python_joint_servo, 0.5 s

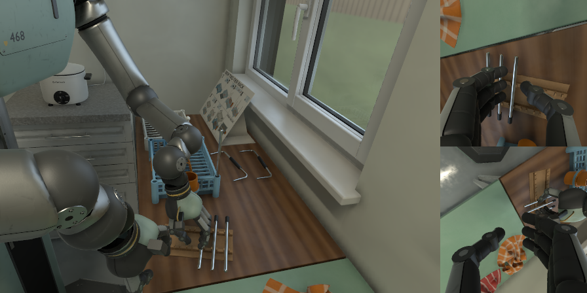R joints 64 71 -88 120 -50 -3 44, 421 -215 237, 10 46 -88, 1 88 47, 25, tips 0 -23 145, 23 21 146, 0 20 146, -23 21 146. L joints 25 9 -52 87 -64 -75 120, 467 -20 99, 28 -3 -96, -96 -9 -28, 20, tips 0 19 145, 23 -18 146, 0 -18 146, -23 -18 147. Torso joints 922. Base. Camera 558 -560 689, -7 87 -49, 99 12 8
right.servo_j([1.113, 1.232, -1.538, 2.100, -0.870, -0.059, 0.768])
right.gripper.move(0.025)
right.move_thumb(0.000, -0.023, 0.145)
right.move_index(0.023, 0.021, 0.146)
right.move_middle(0.000, 0.020, 0.146)
right.move_ring(-0.023, 0.021, 0.146)
left.servo_j([0.435, 0.162, -0.907, 1.517, -1.112, -1.311, 2.090])
left.gripper.move(0.020)
left.move_thumb(0.000, 0.019, 0.145)
left.move_index(0.023, -0.018, 0.146)
left.move_middle(0.000, -0.018, 0.146)
left.move_ring(-0.023, -0.018, 0.147)
torso.move(0.922)
base.move(0.000, 0.000, 0.000)

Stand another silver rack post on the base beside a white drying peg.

right.servo_j([1.113, 1.233, -1.538, 2.101, -0.870, -0.059, 0.768])
right.gripper.move(0.026)
right.move_thumb(0.000, -0.024, 0.145)
right.move_middle(0.000, 0.021, 0.146)
right.move_ring(-0.023, 0.021, 0.147)
left.servo_j([0.489, 0.135, -0.990, 1.391, -1.046, -1.281, 2.072])
left.move_middle(0.000, -0.019, 0.146)
left.move_ring(-0.023, -0.018, 0.146)
